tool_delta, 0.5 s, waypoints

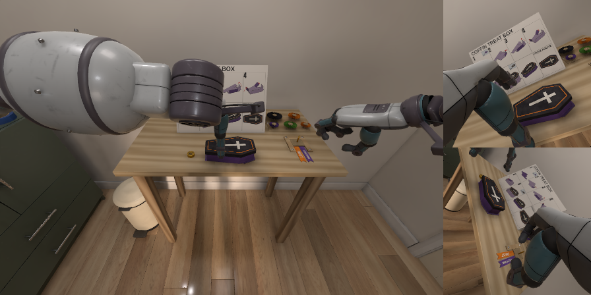R 340 301 377, 7 95 30, -72 -16 67, 23, tips 24 28 134, 25 88 135, 8 54 93. L -7 286 406, 8 97 23, 8 23 -97, 119, tips 21 14 152, 30 -128 154, 6 -130 155. Base. Head 0 40. Camera 442, 0 64 77, 100 0 0

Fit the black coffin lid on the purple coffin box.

done
